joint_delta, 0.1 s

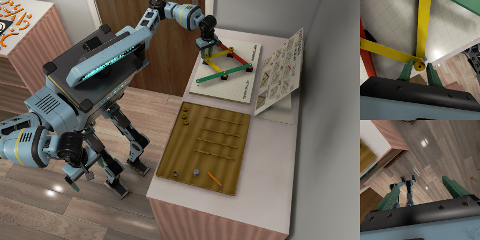R joints 19 124 31 118 127 -87 40, 394 -338 236, 0 0 -100, 0 -100 0, 110. L joints 115 116 -81 115 -86 92 -24, 264 596 75, 0 0 -100, -40 -92 0, 35. Torso joints 342. Base. Camera 994 -493 1239, -39 45 -80, 78 62 -4

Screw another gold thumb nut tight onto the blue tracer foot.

R499500500501499501500500 L496500501500501497764500 T501 B500500500
